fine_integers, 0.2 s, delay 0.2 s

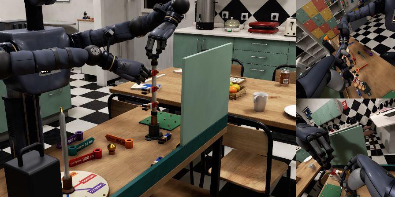R 592 80 283, -2 85 -53, 100 2 0, 17, tips 15 24 124, 15 68 125, 6 44 74, -10 40 66, -21 39 60. L 596 142 348, -14 0 -99, 8 100 -1, 22, tips 17 -28 124, 24 -66 125, 6 -66 125, -10 -41 57, -21 -40 52. Base. Camera 1374 -966 600, -56 77 -30, 81 59 0
59237,7960,28303,-15842,-16245,-8785,1666,1509,2435,12440,1507,6846,12492,650,4357,7417,-972,4039,6630,-2118,3923,5962,59569,14153,34787,-1158,-29963,90,2236,1713,-2839,12419,2371,-6587,12542,607,-6561,12472,-969,-4098,5720,-2141,-4007,5175,0,0,0

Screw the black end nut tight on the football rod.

59198,7936,28326,-15842,-16248,-8791,1545,1514,2569,12421,1494,6864,12490,643,4352,7365,-975,4044,6582,-2089,3924,5988,59483,14219,34896,-1744,-29958,-18,699,1507,-4764,11774,2281,-5563,12227,611,-5850,12264,-1065,-4234,5594,-2149,-4128,5058,-18,-1,-1
